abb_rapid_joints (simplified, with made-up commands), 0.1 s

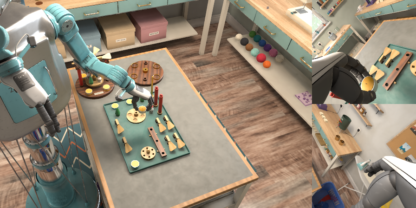R joints 112 29 -68 102 78 -109 73, 440 -115 615, 0 0 -100, 100 -8 0, 96, tips 15 -12 123, 21 106 124, 4 106 125. L joints -10 21 3 126 -8 -92 52, 346 377 180, 0 0 -100, -67 -74 0, 32, tips 15 -23 124, 24 -71 125, 6 -70 125. Torso joints 558. Base. Camera 966 -324 1208, -42 54 -73, 76 65 4
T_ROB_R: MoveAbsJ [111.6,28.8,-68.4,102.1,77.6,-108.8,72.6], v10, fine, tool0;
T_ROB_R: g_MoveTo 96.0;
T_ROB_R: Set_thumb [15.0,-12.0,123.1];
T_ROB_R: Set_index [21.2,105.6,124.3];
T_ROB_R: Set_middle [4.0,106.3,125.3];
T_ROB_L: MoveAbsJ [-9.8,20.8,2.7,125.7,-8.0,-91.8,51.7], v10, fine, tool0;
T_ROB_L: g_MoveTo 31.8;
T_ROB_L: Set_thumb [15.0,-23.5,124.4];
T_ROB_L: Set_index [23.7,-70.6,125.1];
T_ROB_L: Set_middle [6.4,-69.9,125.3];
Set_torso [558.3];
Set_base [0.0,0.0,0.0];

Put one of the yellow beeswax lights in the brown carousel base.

T_ROB_L: MoveAbsJ [-9.0,23.5,10.4,126.0,-3.0,-94.5,49.7], v400, fine, tool0;
T_ROB_L: g_MoveTo 17.0;
T_ROB_L: Set_thumb [15.3,-31.2,122.9];
T_ROB_L: Set_index [23.1,-65.9,124.2];
T_ROB_L: Set_middle [6.4,-66.1,124.2];
Set_base [0.1,-0.2,0.0];
